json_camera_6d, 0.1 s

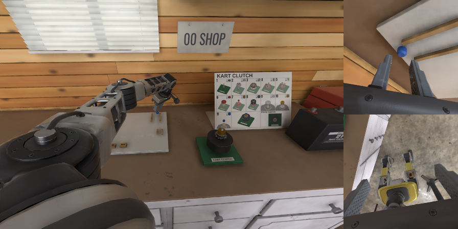R 285 5 21, 0 84 54, 64 42 -64, 110. L -87 -40 792, -35 60 72, -63 42 -66, 30. Base. Head 50 33. Camera 449, 0 -84 -54
{"right": {"position": [0.285, 0.005, 0.021], "rotation": [0.766, -0.350, 0.540, 0.643, 0.416, -0.643], "gripper": 0.110}, "left": {"position": [-0.087, -0.040, 0.792], "rotation": [0.697, 0.678, -0.231, -0.627, 0.421, -0.655], "gripper": 0.030}, "base": [0.000, 0.000, 0.000], "head": [0.873, 0.575]}

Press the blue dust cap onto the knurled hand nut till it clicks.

{"right": {"position": [0.285, 0.005, 0.021], "rotation": [0.766, -0.349, 0.539, 0.642, 0.417, -0.643], "gripper": 0.110}, "left": {"position": [-0.086, -0.025, 0.802], "rotation": [0.697, 0.678, -0.232, -0.628, 0.421, -0.655], "gripper": 0.030}, "base": [0.000, 0.000, 0.000], "head": [0.873, 0.574]}
